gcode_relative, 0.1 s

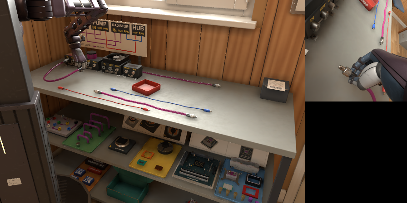R 433 -263 56, 24 21 -95, -78 -53 -32, 7, tips 12 28 104, 20 48 105, 5 49 106, -8 35 47, -18 35 43. Base. Camera -986 -335 592, 85 -21 -48, -23 -97 2

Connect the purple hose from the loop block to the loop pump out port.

G91 G1 X11.9 Y2.7 Z-1.4 A0.3 B-0.2 C3.7 S0.0
